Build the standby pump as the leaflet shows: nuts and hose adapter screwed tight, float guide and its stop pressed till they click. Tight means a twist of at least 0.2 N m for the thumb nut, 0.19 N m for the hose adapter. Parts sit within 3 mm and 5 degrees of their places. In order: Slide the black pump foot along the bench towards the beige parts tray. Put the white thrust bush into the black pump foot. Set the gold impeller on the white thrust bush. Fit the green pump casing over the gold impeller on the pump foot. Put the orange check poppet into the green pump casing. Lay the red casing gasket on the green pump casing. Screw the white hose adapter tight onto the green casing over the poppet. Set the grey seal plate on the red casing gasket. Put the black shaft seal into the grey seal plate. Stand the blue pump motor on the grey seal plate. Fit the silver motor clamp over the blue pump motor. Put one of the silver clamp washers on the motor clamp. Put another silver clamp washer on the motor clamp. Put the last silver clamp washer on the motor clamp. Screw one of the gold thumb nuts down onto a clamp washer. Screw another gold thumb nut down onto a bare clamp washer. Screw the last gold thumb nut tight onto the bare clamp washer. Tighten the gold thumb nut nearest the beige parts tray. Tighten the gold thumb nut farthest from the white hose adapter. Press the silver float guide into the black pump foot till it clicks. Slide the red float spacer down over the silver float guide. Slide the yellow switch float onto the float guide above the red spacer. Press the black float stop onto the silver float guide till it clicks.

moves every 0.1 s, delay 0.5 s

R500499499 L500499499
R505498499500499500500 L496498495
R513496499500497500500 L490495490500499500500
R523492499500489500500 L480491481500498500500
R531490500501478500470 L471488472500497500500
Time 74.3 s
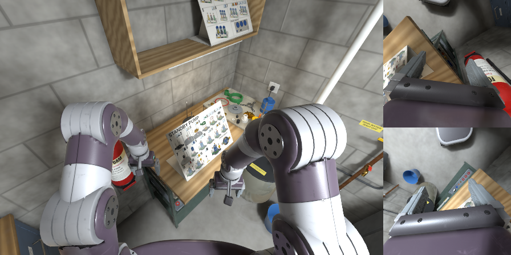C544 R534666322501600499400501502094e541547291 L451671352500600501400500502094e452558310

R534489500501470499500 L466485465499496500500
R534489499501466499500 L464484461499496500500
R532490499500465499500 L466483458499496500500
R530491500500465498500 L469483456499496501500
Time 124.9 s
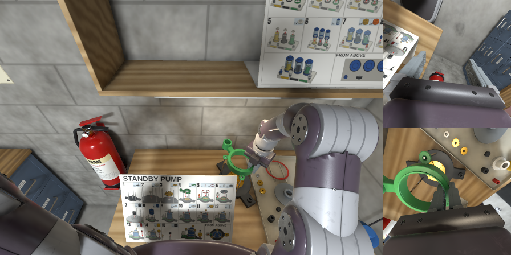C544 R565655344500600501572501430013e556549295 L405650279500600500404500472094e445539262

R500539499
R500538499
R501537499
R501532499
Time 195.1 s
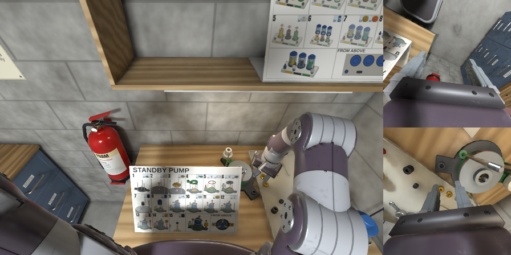C544 R581677341499600501429499570036e567562304 L405650279500600500404500472094e445539262

R511507479
R506504489499500499500
hold
R500500499
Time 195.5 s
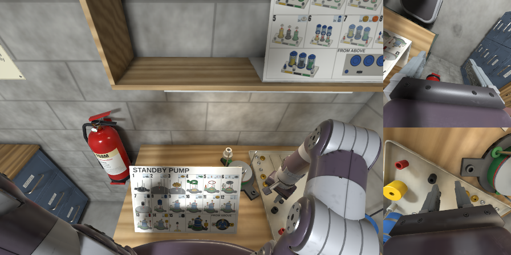C544 R590685324500600501438499579036e575564299 L405650279500600500404500472094e445539262

hold
hold
R500502499500502500500
R500506499500504500500
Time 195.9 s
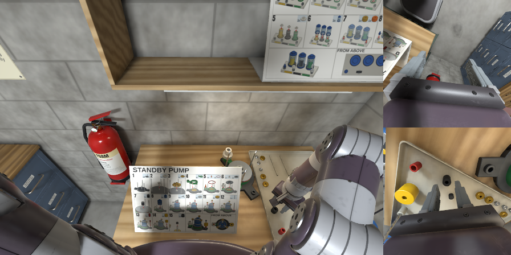C544 R593687318500600500439500580036e578565298 L405650279500600500404500472094e445539262

R500512499500505500500
R500516499500505500500
R500516499
R500513499
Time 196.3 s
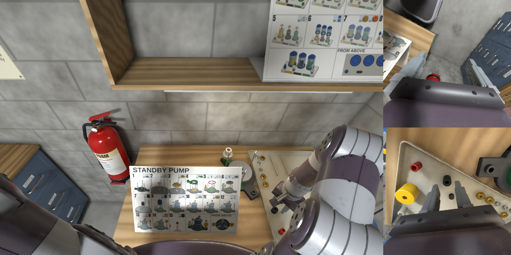C544 R593687318500600500440500580036e578565298 L405650279500600500404500472094e445539262

R500508499
hold
hold
R500499499500501500464
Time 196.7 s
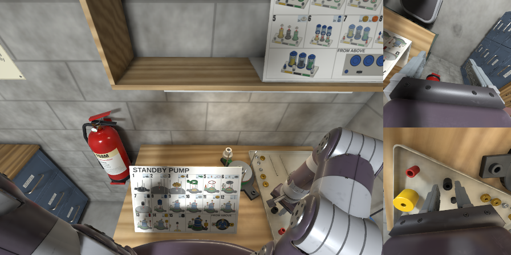C544 R593693318500600500445500584036e580570301 L405650279500600500404500472094e445539262

hold
R499499500500500500500
R500499500
hold
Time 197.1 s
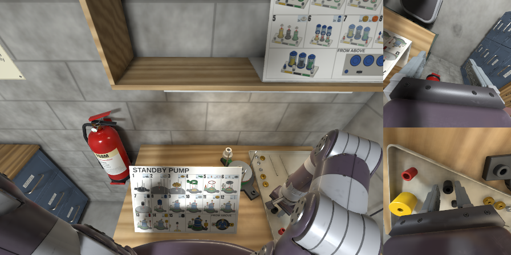C544 R593696318500600500445500584036e581572302 L405650279500600500404500472094e445539262

hold
hold
hold
hold
R499500500
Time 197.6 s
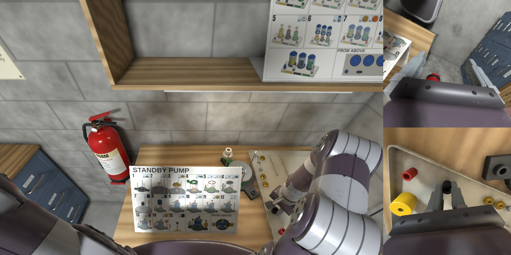C544 R593695318500600500446500584022e581572302 L405650279500600500404500472094e445539262

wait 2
R499494501
R498487503
R495482508
R491479514
R486475523
R481472530
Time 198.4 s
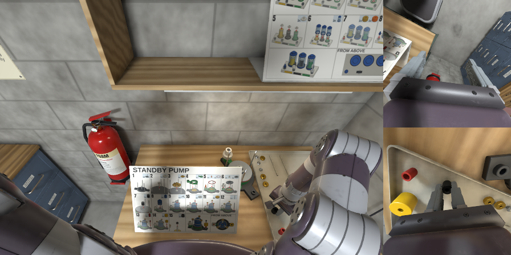C544 R593695318500600500446500584022e580571301 L405650279500600500404500472094e445539262

R479471534501501501500
R478471535
R477474536500501501500
R476477537
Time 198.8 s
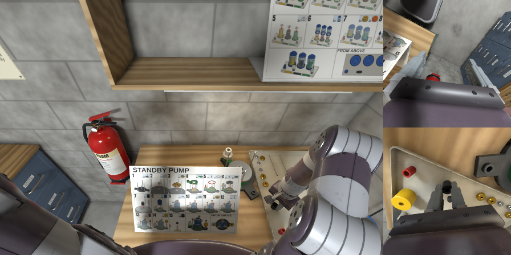C544 R590687323501600500446501584022e575565301 L405650279500600500404500472094e445539262

R473483538
R471489538501501501500
R470497534
R472503529
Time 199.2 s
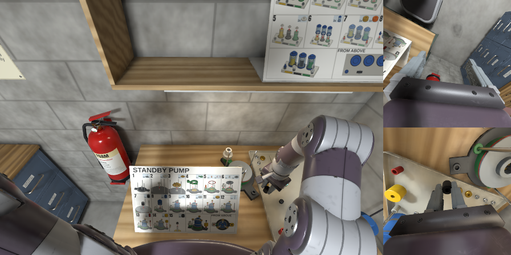C544 R582675338501600500447501585022e566560302 L405650279500600500404500472094e445539262

R479505521
R486505512
R493503505
hold
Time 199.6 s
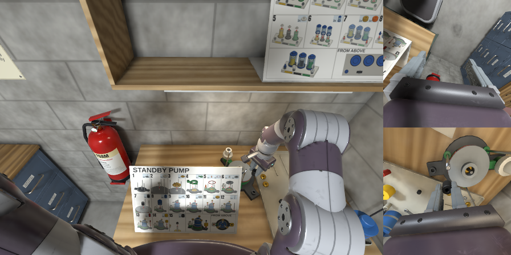C544 R570669354501600499448501586022e559562309 L405650279500600500404500472094e445539262

hold
hold
hold
hold
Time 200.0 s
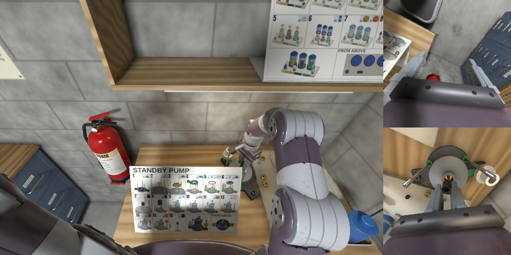C544 R562671362501600500448501586022e556565313 L405650278500600500404500472094e445539262

R501502499
R502504499
R501505499
R501505499
R501505499
R500504499
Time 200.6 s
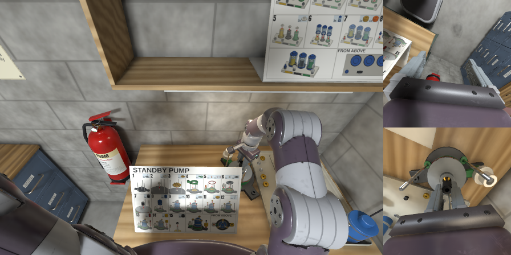C544 R562671362500600500448500586022e556566313 L405650279500600500404500472094e445539262

R500505499
R500506498
R501505499
R501505499
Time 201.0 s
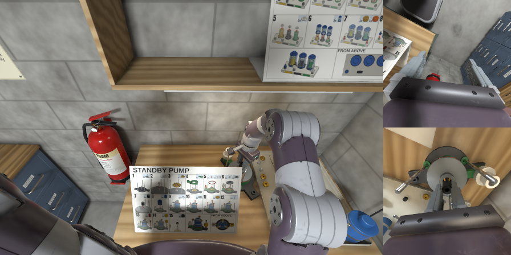C544 R563674362500600500448500586022e556567314 L405650279500600500404500472094e445539262

R501505499
R501505499
R501505499
R500507498
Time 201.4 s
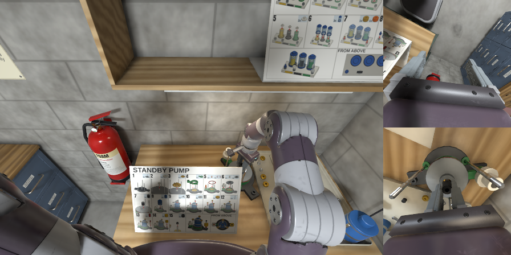C544 R562676362500600500448500586022e556568315 L405650279500600500404500472094e445539262

R500499499
R501494500
hold
hold
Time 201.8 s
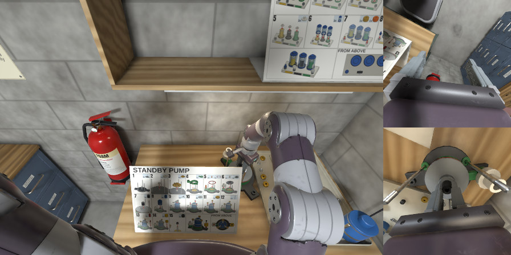C544 R563678362500600500448500586022e557570316 L405650279500600500404500472094e445539262

hold
hold
R501500499
R501502499
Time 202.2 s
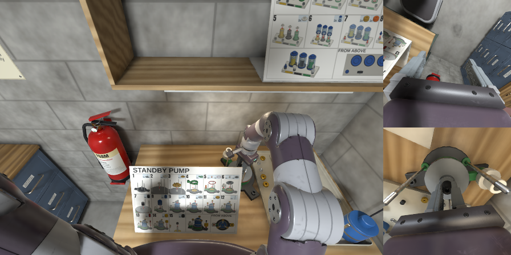C544 R562678362500600500448500586021e556569316 L405650278500600500404500472094e445539262

R501504499
R501505499
R501506499
R501506499
R501505499
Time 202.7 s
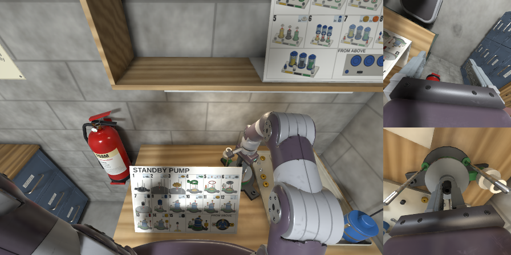C544 R562678362500600500448500586021e556570316 L405650279500600500404500472094e445539262

R501504499
hold
hold
R501499499
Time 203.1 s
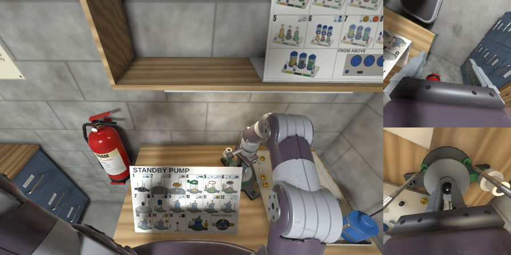C544 R562681362500600500448500586021e557571317 L405650279500600500404500472094e445539262

hold
hold
hold
hold
hold
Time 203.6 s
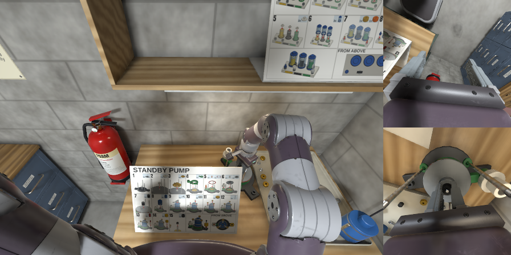C544 R562682362500600500448500585021e557572317 L405650279500600500404500472094e445539262

hold
hold
R501499499500500500515
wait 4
R500494499
R502488498
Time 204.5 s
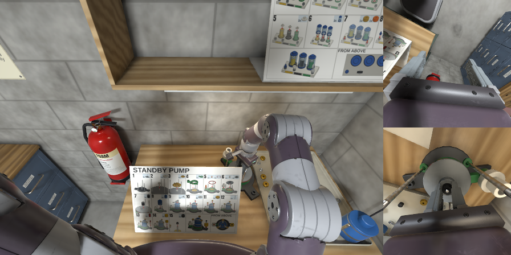C544 R562682362500600500448500586036e557572317 L405650279500600500404500472094e445539262

R509485494
R516485490
R526483483
R535481478
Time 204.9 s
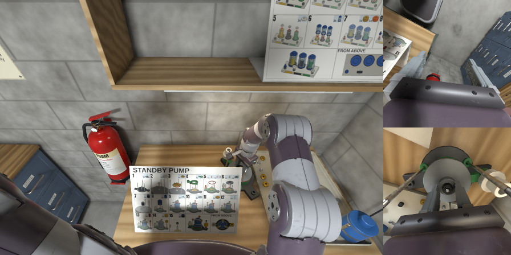C544 R562681362500600500448500586036e556571317 L405650278500600500404500472094e445539262

R541480475
R543481473499501500520
R544484472
R545486472500501499500
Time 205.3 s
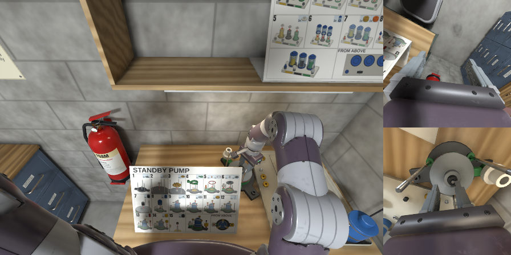C544 R569674358500600500448500586036e560566312 L405650278500600500404500472094e445539262

R545489472
R545491471499501499500
R546494471
R546496471
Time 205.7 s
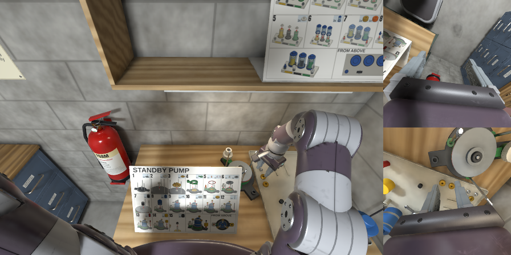C544 R587667347499600500449499586056e568559303 L405650279500600500404500472094e445539262

R546498471499501499500
R546499471
R546500471
R546501471500501499500
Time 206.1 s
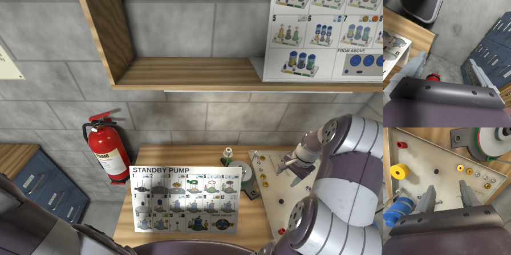C544 R606663335499600501450499586056e577557295 L405650279500600500404500472094e445539262

R546501471
R546501471
R546500471499501499500
R545500471
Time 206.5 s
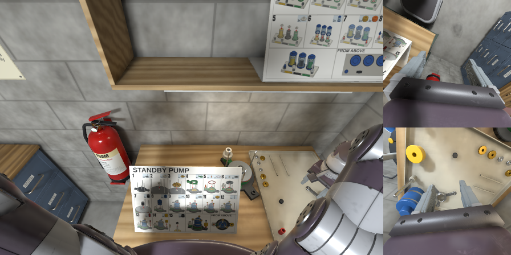C544 R625662322499600500451499587056e587559289 L405650279500600500404500472094e444539262

R543500473
R538500476
R529499482
R519499488
